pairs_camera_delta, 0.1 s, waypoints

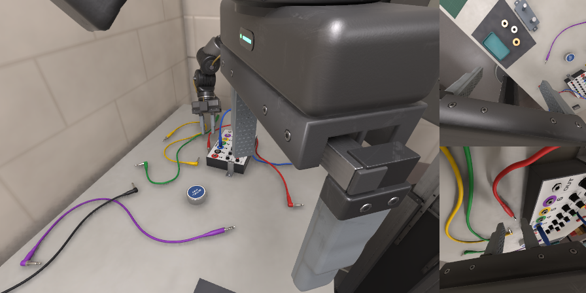R -46 -62 917, 6 100 4, 97 -5 -25, 31. L 37 33 172, 2 80 59, -24 -57 78, 110. Base. Camera 1358, -2 -80 -59

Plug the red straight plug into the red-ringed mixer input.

R: position x=-1 y=+0 z=+0 rotation rx=-1.2 ry=-12.6 rz=+1.2 | L: position x=+1 y=+0 z=+0 | base forward=+0 left=+0 turn_left=+0.0
